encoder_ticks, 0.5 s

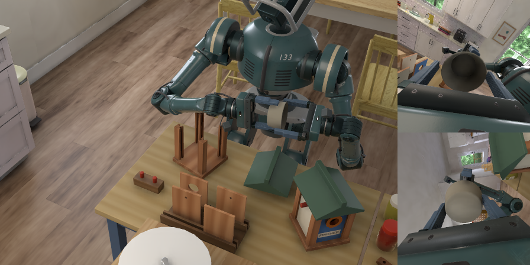R joints 53 23 -54 112 -68 31 43, 375 122 337, -8 99 12, 7 12 -99, 81. L joints 24 24 14 124 -70 85 -14, 373 148 341, 13 -99 -4, -95 -13 27, 110. Torso joints 393. Base. Camera 1596 464 1304, -69 -34 -64, -46 89 1
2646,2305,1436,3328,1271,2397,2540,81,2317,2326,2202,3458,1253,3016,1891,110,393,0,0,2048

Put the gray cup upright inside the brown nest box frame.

2646,2305,1436,3328,1271,2397,2540,71,2318,2319,2206,3458,1249,3024,1894,84,393,0,0,2048
